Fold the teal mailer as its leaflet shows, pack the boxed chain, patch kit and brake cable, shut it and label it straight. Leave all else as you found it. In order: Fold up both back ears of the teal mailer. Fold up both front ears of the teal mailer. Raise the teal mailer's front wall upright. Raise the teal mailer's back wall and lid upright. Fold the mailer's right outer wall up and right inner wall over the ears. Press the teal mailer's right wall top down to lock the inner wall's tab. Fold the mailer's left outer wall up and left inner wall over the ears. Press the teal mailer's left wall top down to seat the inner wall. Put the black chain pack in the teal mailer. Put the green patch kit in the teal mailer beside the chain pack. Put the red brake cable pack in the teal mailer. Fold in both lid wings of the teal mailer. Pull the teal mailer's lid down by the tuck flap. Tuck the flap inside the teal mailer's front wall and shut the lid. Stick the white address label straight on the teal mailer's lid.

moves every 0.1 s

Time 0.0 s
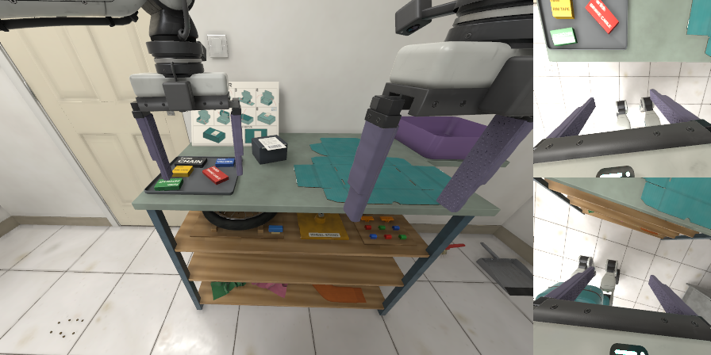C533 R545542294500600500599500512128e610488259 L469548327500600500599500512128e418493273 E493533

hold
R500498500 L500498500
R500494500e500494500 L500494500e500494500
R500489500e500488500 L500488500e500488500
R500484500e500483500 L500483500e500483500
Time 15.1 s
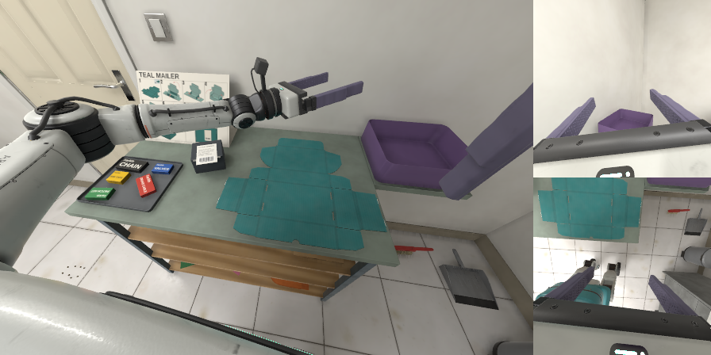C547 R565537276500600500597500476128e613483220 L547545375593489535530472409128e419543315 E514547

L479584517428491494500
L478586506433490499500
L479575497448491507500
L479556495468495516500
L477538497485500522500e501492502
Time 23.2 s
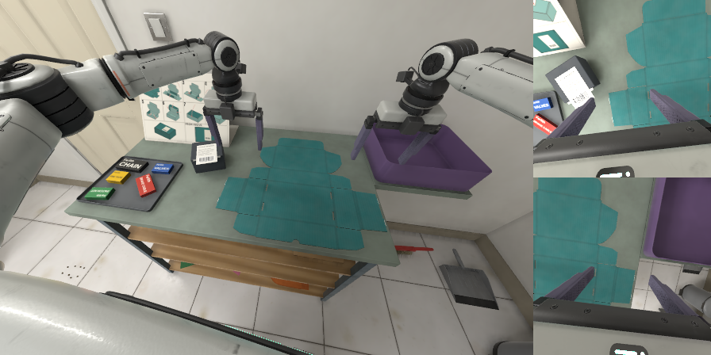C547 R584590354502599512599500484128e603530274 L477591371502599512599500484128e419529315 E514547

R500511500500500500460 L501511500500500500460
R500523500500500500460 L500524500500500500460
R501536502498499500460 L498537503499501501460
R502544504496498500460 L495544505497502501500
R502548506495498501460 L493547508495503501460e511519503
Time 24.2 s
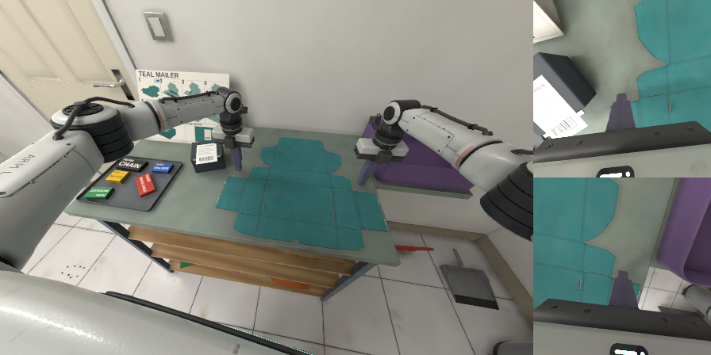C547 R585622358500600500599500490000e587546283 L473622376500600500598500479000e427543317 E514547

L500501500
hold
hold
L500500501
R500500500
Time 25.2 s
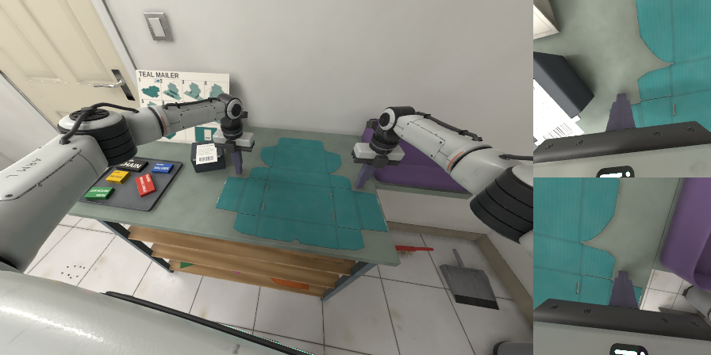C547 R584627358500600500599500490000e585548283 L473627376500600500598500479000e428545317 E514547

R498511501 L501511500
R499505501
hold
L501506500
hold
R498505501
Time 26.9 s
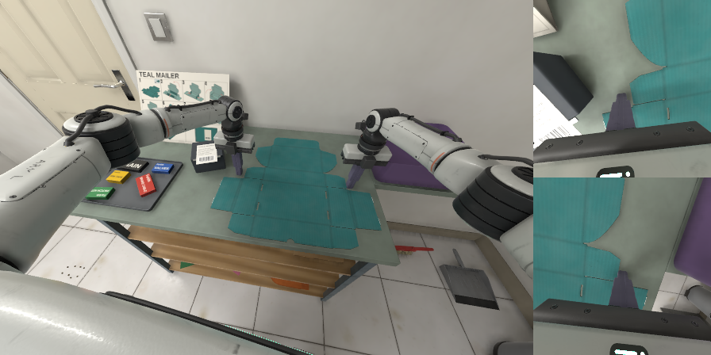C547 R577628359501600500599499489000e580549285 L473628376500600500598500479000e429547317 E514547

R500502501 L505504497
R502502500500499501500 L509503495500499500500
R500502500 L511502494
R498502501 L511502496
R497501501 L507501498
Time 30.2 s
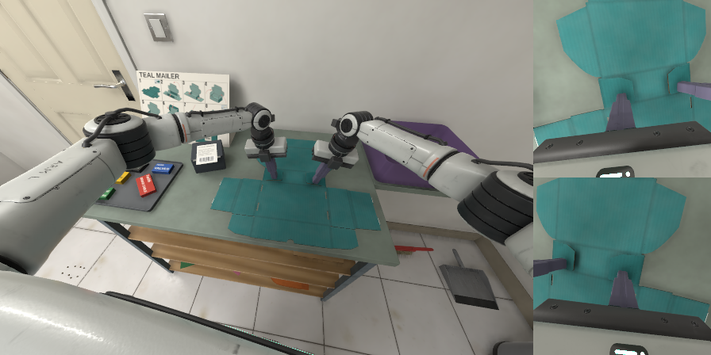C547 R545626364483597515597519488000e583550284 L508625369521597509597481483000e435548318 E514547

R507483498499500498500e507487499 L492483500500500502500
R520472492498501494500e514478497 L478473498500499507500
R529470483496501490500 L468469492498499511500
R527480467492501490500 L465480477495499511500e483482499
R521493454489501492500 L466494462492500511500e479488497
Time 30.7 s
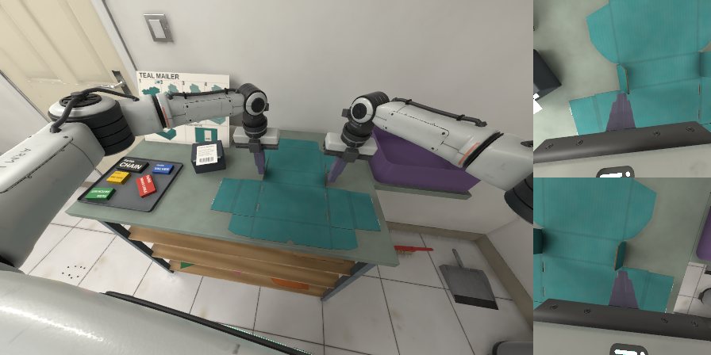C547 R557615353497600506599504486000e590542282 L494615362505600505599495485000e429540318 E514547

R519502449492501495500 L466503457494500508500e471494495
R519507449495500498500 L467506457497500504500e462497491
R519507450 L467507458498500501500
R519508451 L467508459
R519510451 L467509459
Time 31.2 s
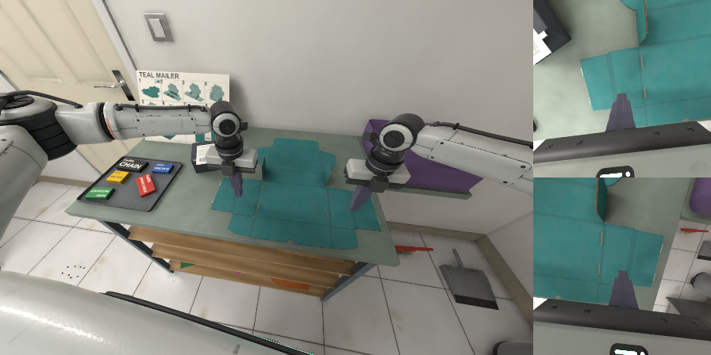C547 R567617325500600501599500485000e611541268 L475617339500600501599500485000e409538312 E514547

R518510453e531500465 L468509460
R514515461499502500500 L475515466499498500500
R509521472499504500500 L483522475499496501500
R503523484499503500500 L492523487499497501500
R500520494499502500500 L499519494499498500500
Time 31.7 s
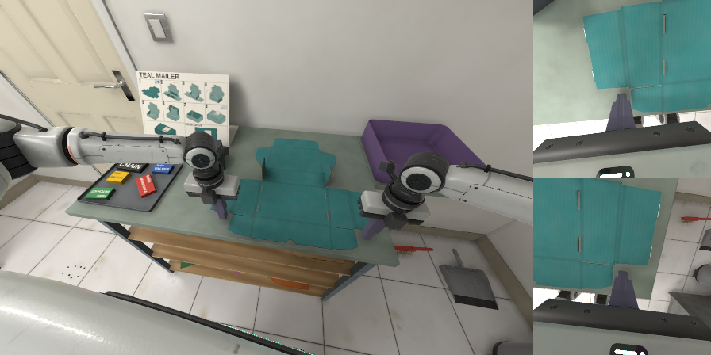C547 R572627309500600500598500481000e622544254 L465627325500600501599500489000e395542304 E514547

R499512499 L501511498
R499504500500501500500 L500504500500499500500
R500502500
hold
R499502500 L501501501
R496502501 L504502500
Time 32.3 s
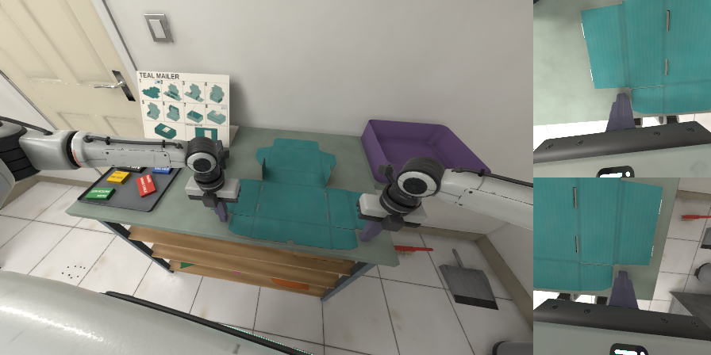C547 R572629309500600500598500480000e622545255 L466629325500600500600500490000e396543304 E514547

R492503503 L507502500
R490503504500499501500 L510502499
R490503503 L509502499
R492502502 L507501499
R494501501 L505500500499500499500
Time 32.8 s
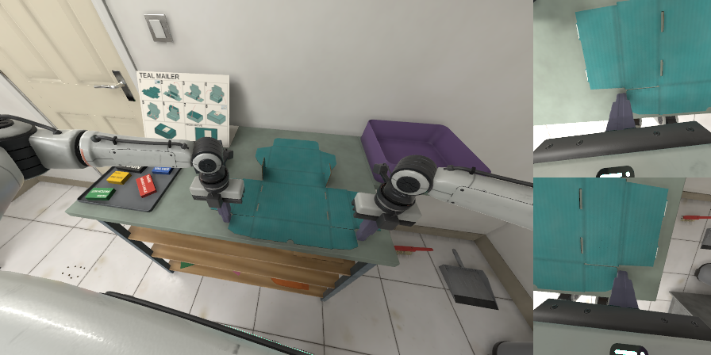C547 R570629310501600500598499481000e620546257 L468629325499600500600501490000e398543306 E514547

R497498501496500502500 L502497500495500500500
R497495501491500503500 L502494500491500500500
R496492501490500508500 L503493500489499495500
R495491501491500514500 L505492500488499489500
R493490501494499518500 L507489499489501484500
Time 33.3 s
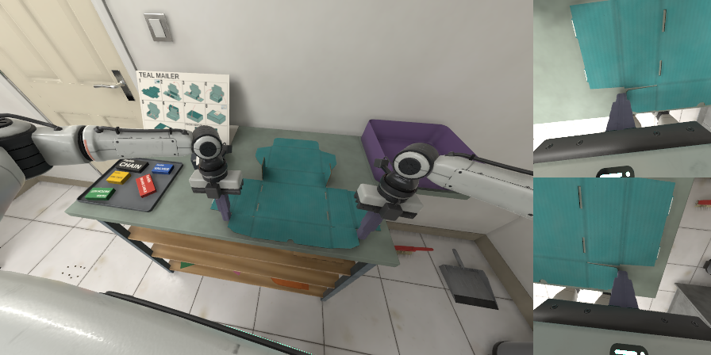C547 R569626310490598486598507480000e619546259 L469626324506599484599493492000e398544305 E514547

R490489502498498519500 L510488499493503482500
R486487503503498519500 L513488498497502482500e484500488
R483487503506500518500e511502483 L517487498500500481500
R477487504510502515500 L523486497506498483500
R470487505514503510500 L529487496510496486500
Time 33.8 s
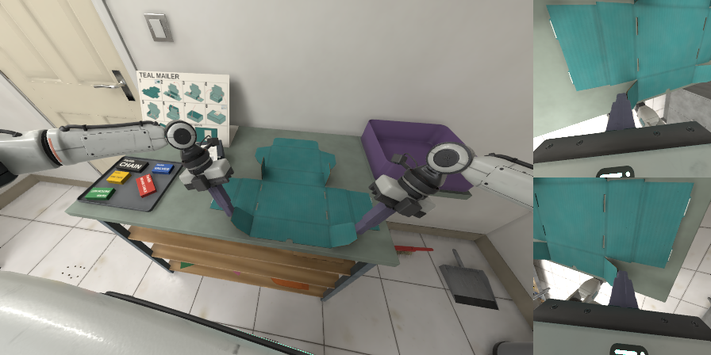C547 R563619311460591492591538483000e624548250 L475619324536592481592462490000e388544298 E514547

R472489505513503503500 L528490496511497493500
R471493505509501497500 L529493496510499500500
R471503505504500492500 L530502497506500506500
R472511505500500489500 L529511497503500510500
R473516505499500489500 L527517497502500512500
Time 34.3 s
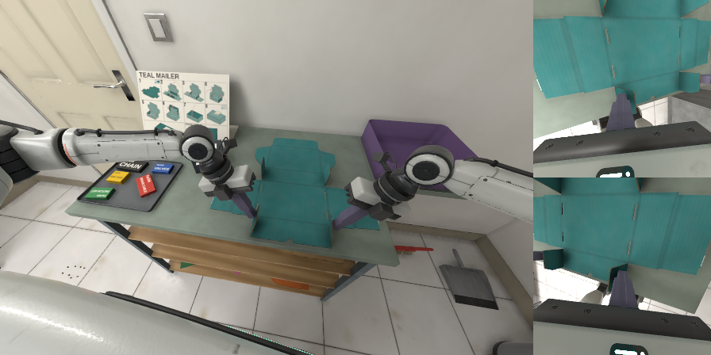C547 R547618313467594505593533487000e620547256 L491618321533594495593467486000e397544305 E514547

R475520504499500489500e473500533 L525520496502500511500e545501526
R480520503499500492500 L521519497501500508500
R484516503499500496500 L516516498501500504500
R491510501 L509510498
hold
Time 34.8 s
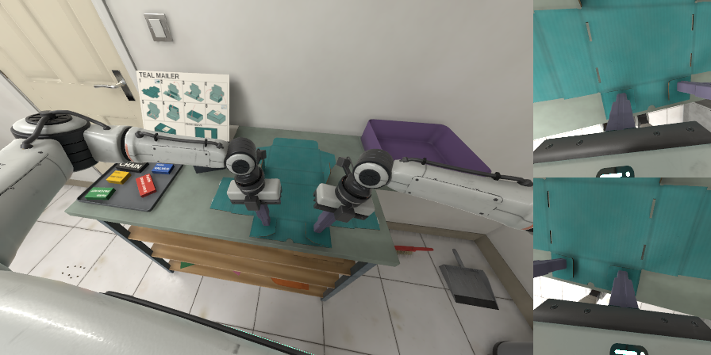C547 R538626315481598503597520486000e610548268 L500626321520598498597480486000e414545314 E514547

L503504499499500499500
hold
hold
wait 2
R496503500 L503503499499501498500
R500495500500500500500 L499495500500506500500
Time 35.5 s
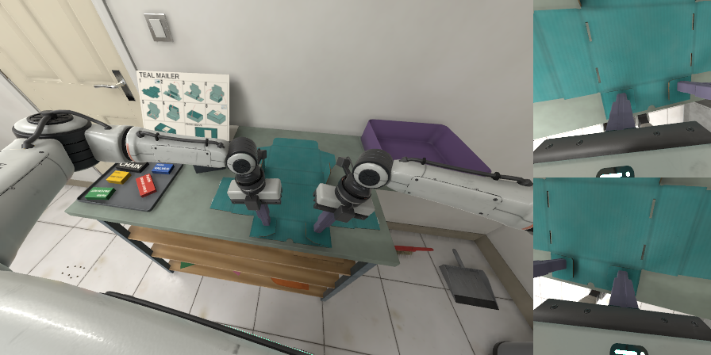C547 R538626315481598503597519486000e610548268 L500626320519598497597481485000e414545314 E514547

R505485499500500498500 L495485501500511501500
R519474498499500494500 L490479503501515503500
R531469498498500490500 L488479504502517504500
R532477508498500489500 L488482503502517505500
R527488520498500490500 L489484503502517505500
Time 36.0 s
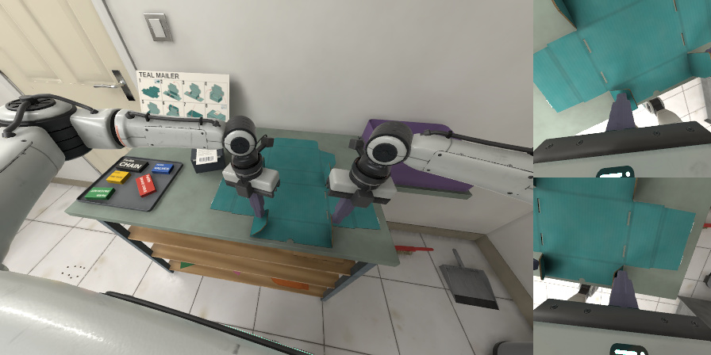C547 R550614317496600501599504485000e611540268 L495615322511599496589489456000e413539314 E514547

R508497530499500493500e479492519 L490486501502517504500
R487501536e468496526 L491487498502517504500
R469502531 L492488495502518504500
R459504522 L493490494503518504500
R462504515 L493490493503517503500
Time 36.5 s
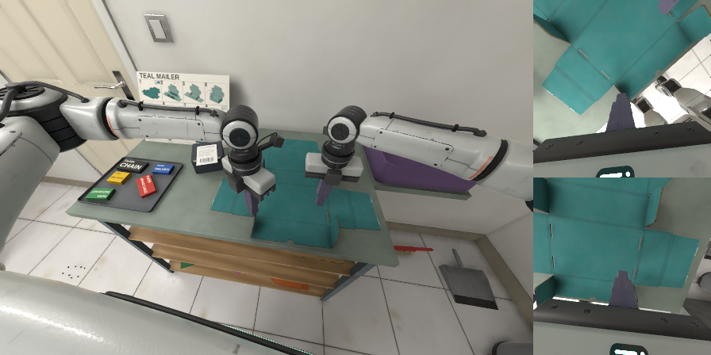C547 R538615332500600499599500485000e594540280 L490610320502600499569497428000e414535314 E514547

R472502511 L493490494503516503500
R485502506 L496494496501510502500
hold
L500500500500500500500
R500500500
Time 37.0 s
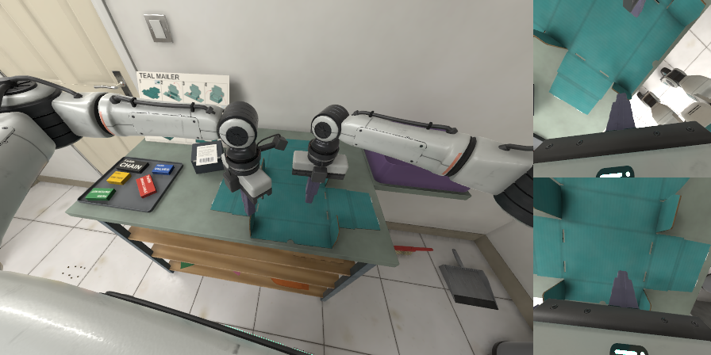C547 R533616334500600500599500485000e587541283 L488607318500600500560500420000e414533314 E514547

R499500500500499500540 L500500500500501500540
R496504500500499500540 L500500500500507500540
R492509501500500500540 L500500500500513500540
R488514502500500500540 L500501499500516500540
R484518503500500500540 L499501499500517500540
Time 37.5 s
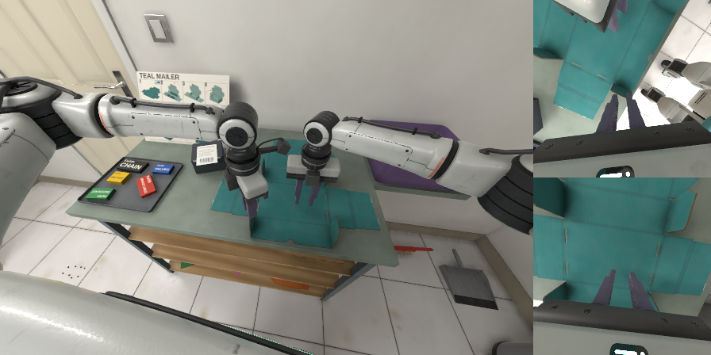C547 R528620335500600500599500486043e584543284 L489607318500600500542500409030e414534314 E514547

R484520502500500500540 L499501500500517500540
R487519502500500500540e489507503 L500501500500516500540e499497501
R493515501500500500540 L500500500500516500530
R498511501500500500538 L500499499500517500500
R500509500 L500500499500517500500
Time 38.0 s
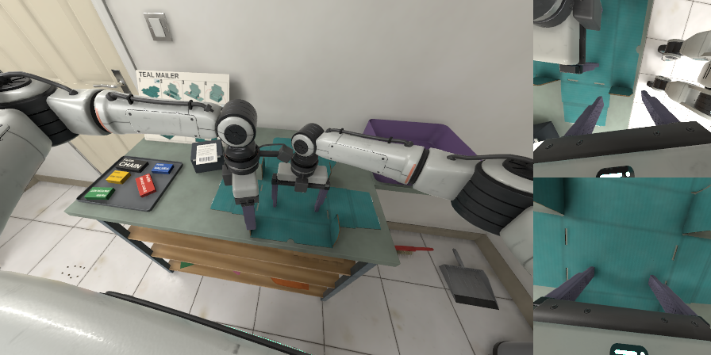C547 R524627336500600500599500486127e578546286 L488606318500600500511500401088e413532314 E514547

R500510499 L500501500500516500500
R500514499 L499501501500516500500
R500518499 L499503501500516500500
L500512501500510500500
R500519499 L500524502
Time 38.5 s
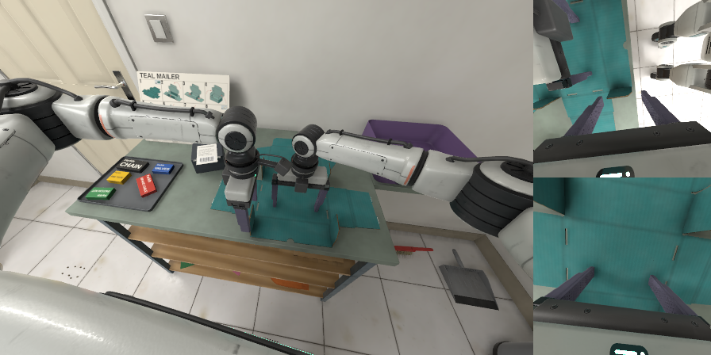C547 R524628337500600500599500486127e578547287 L488610318500600501486501401088e413534314 E514547

L500534503
L501538504e503516501
L501524510e504509501
L502505516500500499500e503499501
L503491518499500498500e499493500
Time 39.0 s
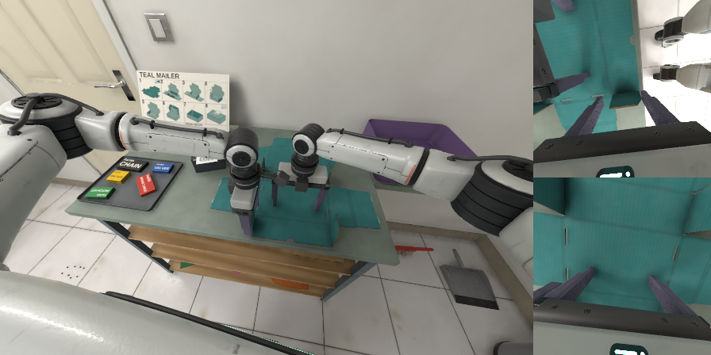C547 R524627337500600500599500486127e578547287 L489620322501600500486500401089e415539315 E514547

L502483518499500497500e494494498
L502481522500500495500e492495497
L503483527500500494500e494494498
L504487532501499494500
L505491534501499495500
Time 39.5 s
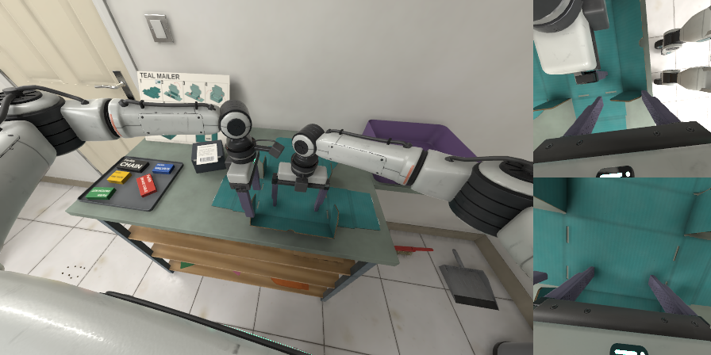C547 R524628337500600501599500485127e578547287 L490611333510599497485498401090e412537314 E514547

L504496535502499496500
L503502535502499497500
L503509531502500498500
L503514527
L501516523
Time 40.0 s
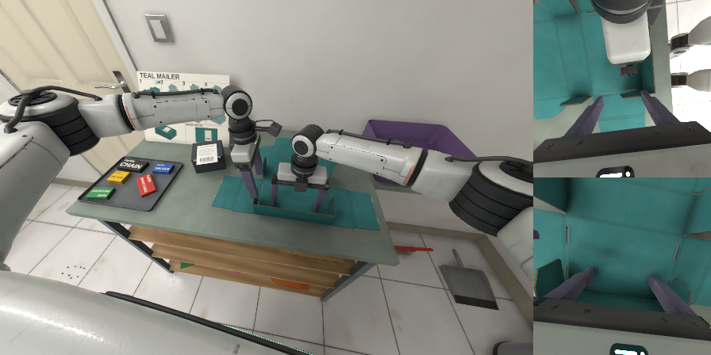C547 R524628337500600501599500485127e578547287 L493610347514599496485499401088e416538316 E514547

R501518497 L500516518
R500510497 L499514511
R500499497
R500482496
R500463498e508478499 L498511504
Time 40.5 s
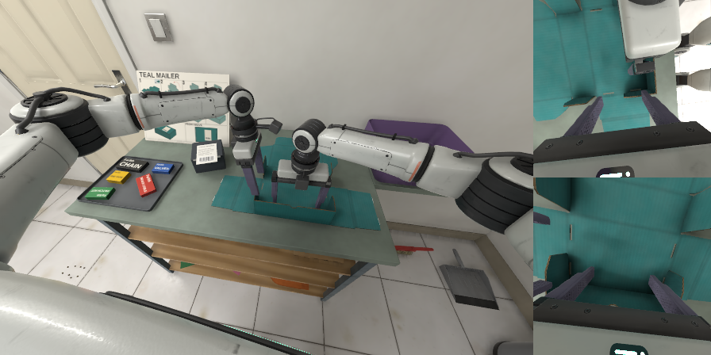C547 R524622335500600500599500486128e579546286 L493611349514599495485497401090e419539316 E514547

R500456498500500500500e505474501
R499458495e505476500
R497474481 L498511503
R496492469
R497507476 L498512503
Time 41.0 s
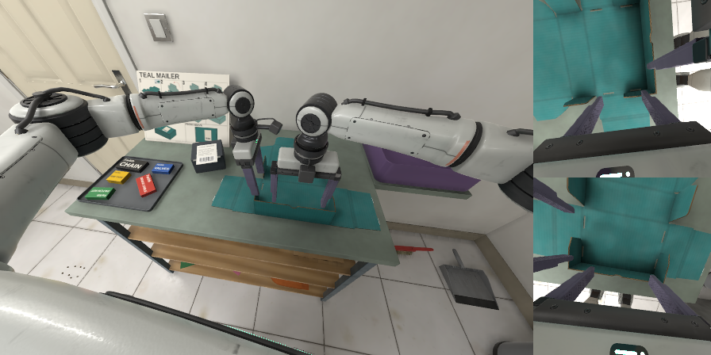C547 R522607325500600501599500486128e585536285 L493611349514599495485497401089e418539316 E514547

R498516490
R499519498
R500517501 L498512502
R501518501
hold
hold
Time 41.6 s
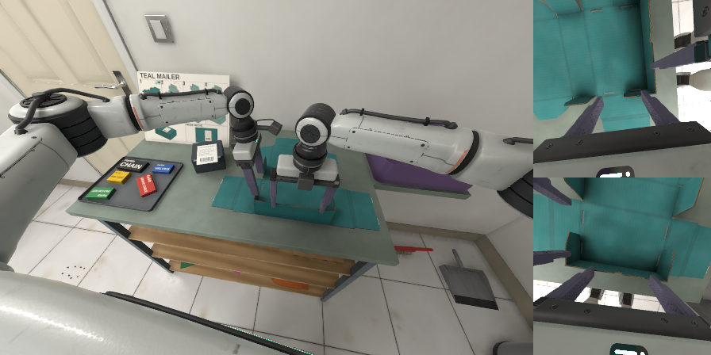C547 R522610325500600501599500486127e586538285 L493611350514599496485498401089e418539316 E514547

L499501505
L501491511503501502500
L505488527506502504500e515488505
L508491541508501505500e527488506
L509499551510500505500e532495506
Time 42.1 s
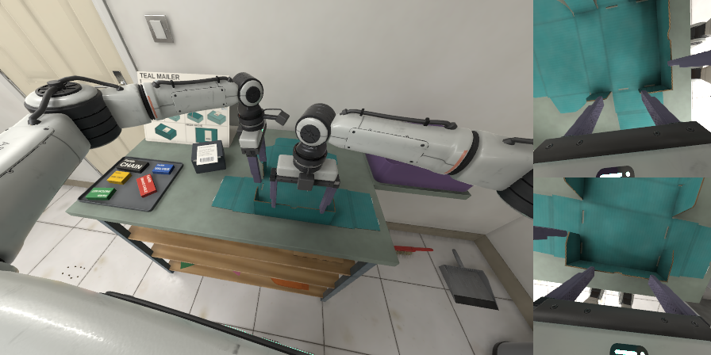C547 R522610324500600501599500486127e586538285 L495607363508600505484506402088e426535318 E514547

L508508552510500505500e535502505
L506521540508500504500e529507503
L504533525506499503500
L502538511
L500536501501500500500
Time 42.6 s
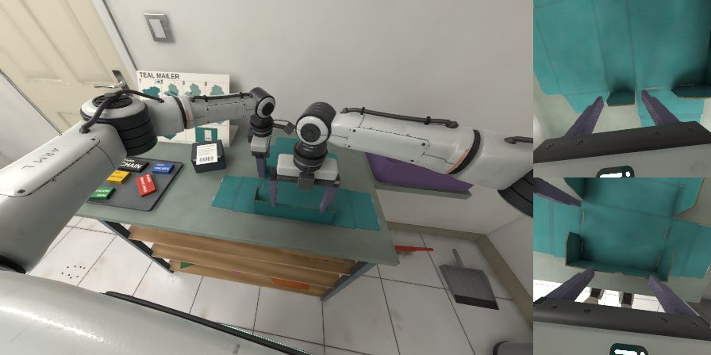C547 R522610324500600501599500486127e586538285 L498620377502599515484516403088e439540319 E514547

L499520493
L498501488499500499500
L497488485496500498500
L497484483494500498500
L497484478491501497500
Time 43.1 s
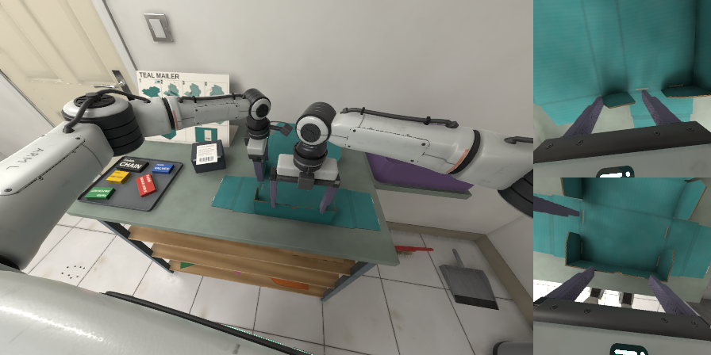C547 R522610324500600501599500486127e586538285 L497617371506599512484513402091e433540319 E514547

L496485474490501496500
L495489470488501497500
L494494467486501498500e488497498
L494499467486501498500e489499498
L493504468488502499500e489501498
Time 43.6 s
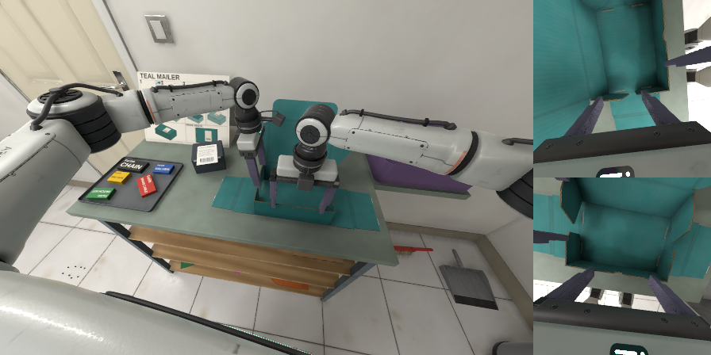C547 R522611324500600501599500486127e586538285 L494610356513599496483498401089e424538318 E514547

L494509471490502501500e492504498
L495512477492501501500
L496513482495500501500
L496514486498499501500
L497518490502499501500
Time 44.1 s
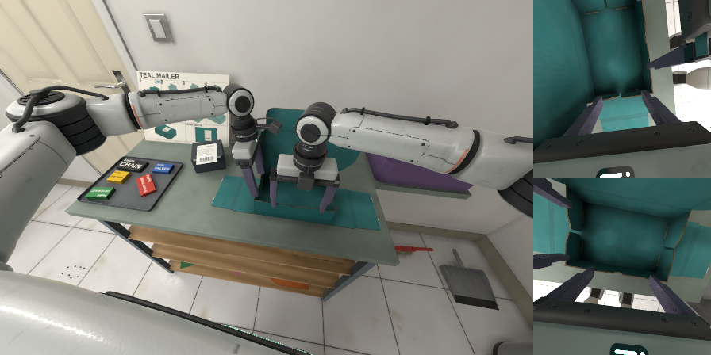C547 R522610324500600501599500486127e586538285 L493611348514599496483498401090e418538316 E514547

L497522492503499501500
L497522493500500501500
hold
hold
hold
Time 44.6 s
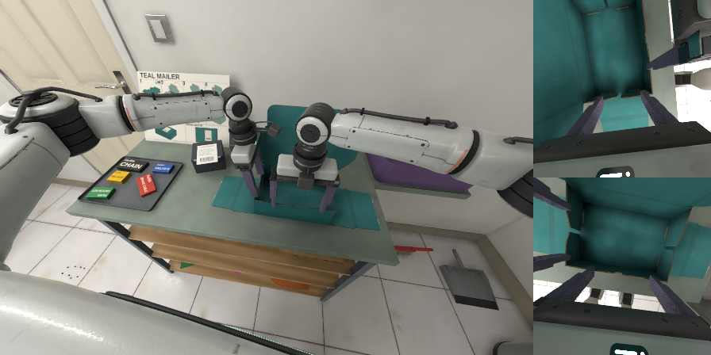C547 R522610325500600501599500486127e586538285 L493611348515599499484501401086e416538316 E514547

R502505502499500500460 L497522494499500502490
R506494502499501500460
R521484504499502500460e515488494 Le498507499
R536480504500502500460 L497522495
R547490504500501500460
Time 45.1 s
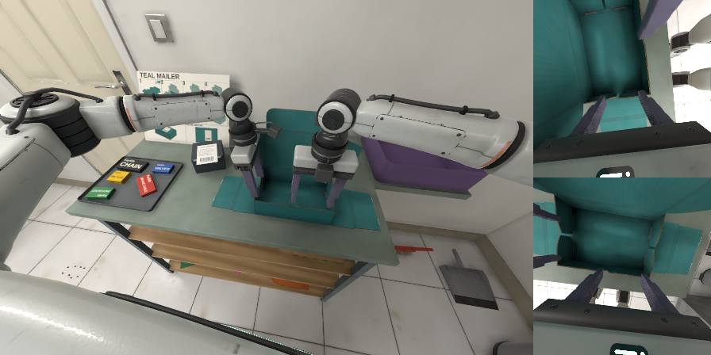C547 R534604325500600501599500483087e593535282 L493611346515599496483499401077e416539315 E514547

R552499505499500500460 L498521499
R554503506499500500460
R554504505499500500460e529499478 L498521499502500501500
R554505505500500500460
R554507506500500499460
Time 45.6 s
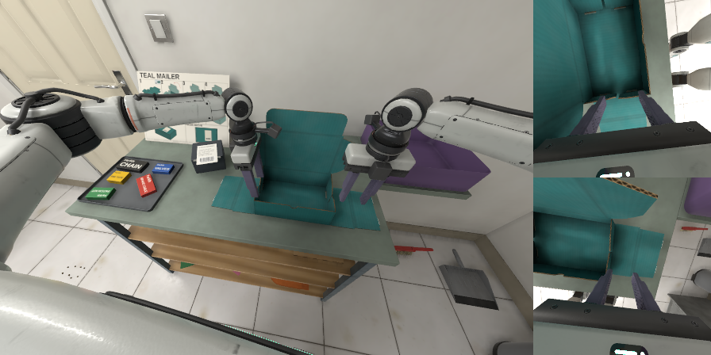C547 R564605327499600501599501483035e610535270 L493611346515599496483498401077e416539315 E514547

R552514506499500499460
R550520507499500500476
R548526508
R544530508e508508490
R536533507
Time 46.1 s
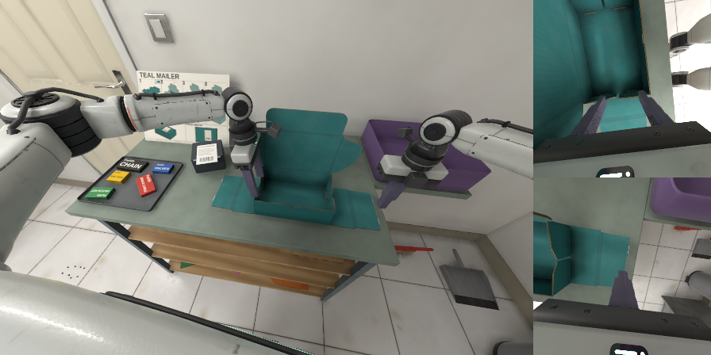C547 R590617330499600500599501483000e617539262 L493611346515599496483498401077e416538315 E514547

R527533506
R515529504500500499500
R503522503
R495513503
R491506503
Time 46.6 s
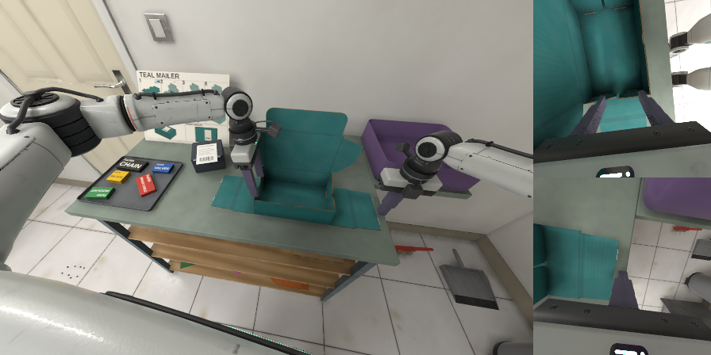C547 R595628331500600500599500483000e617545262 L493611346515599496483498401076e416538315 E514547

R490502503
R491502503
R495501502
R496499502500500502500
R495496502501500508500
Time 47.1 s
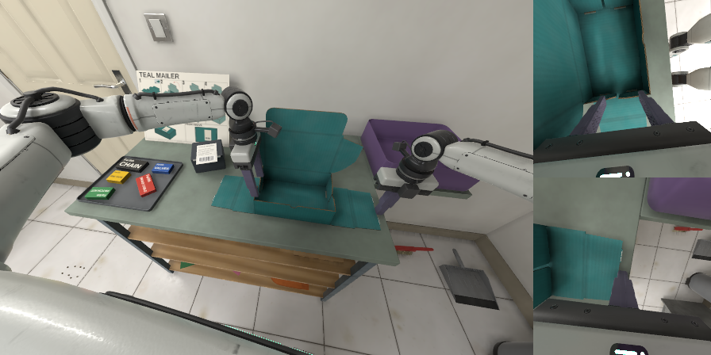C547 R593627332499600500599501483000e616545262 L493611346515599496483498401076e416538315 E514547

R495494502502500515500
R494493502503499519500
R493492502503499519500
R491492503503500519500
R490492503503500519500
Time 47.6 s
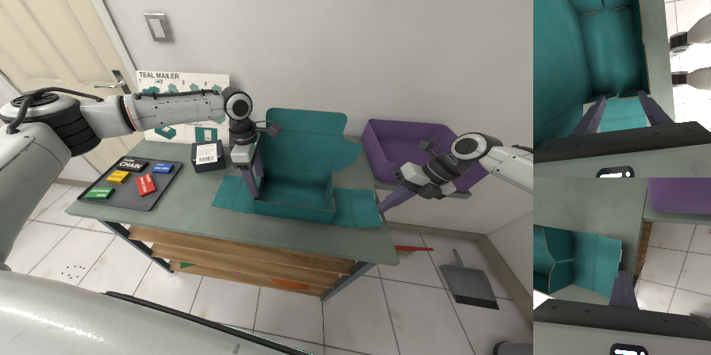C547 R591623332466594506593534484000e621548255 L493611346515599496483498401076e416538315 E514547

R487491503503499519500
R484490504503499518500e501506496
R477489505502500513500
R471487506501500507500
R473483506499499497500
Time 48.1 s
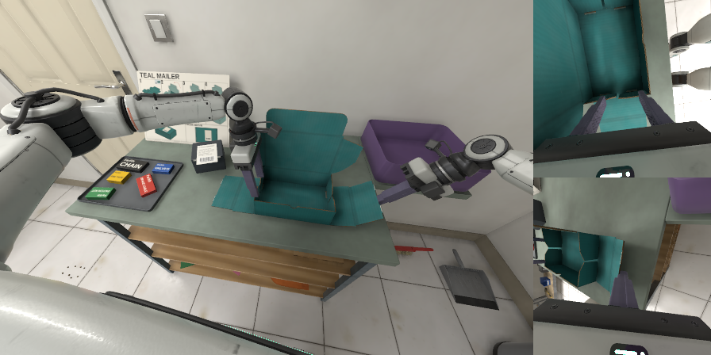C547 R582617333447585509583553486000e622551253 L493611346515599496483498401076e416539315 E514547

R478480506498500488500
R481479505497500484500
R484479504496500483500
R486481504496500484500
R490484504497500486500
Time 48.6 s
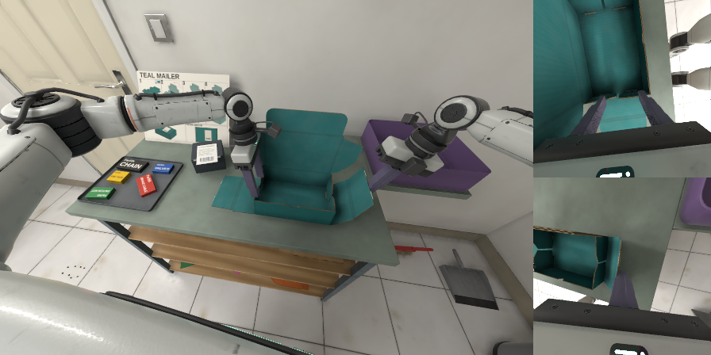C547 R573605335474597504595526484000e618541261 L493611346515599496483498401076e416539315 E514547

R495491503499500491500
hold
hold
hold
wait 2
R500502502
